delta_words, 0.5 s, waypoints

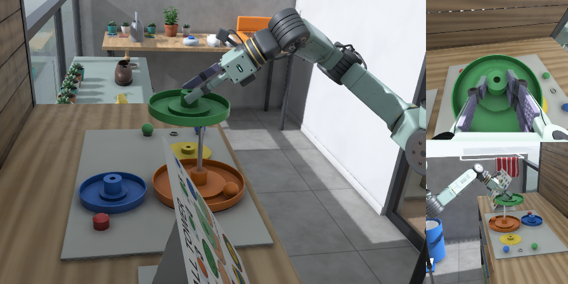R -25 304 910, -79 61 1, 1 0 100, 36. Base. Camera 543, 3 42 91, 100 -6 0

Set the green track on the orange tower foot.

R right 30 down 7 near 25 tipaway 0 close 10 B500500500
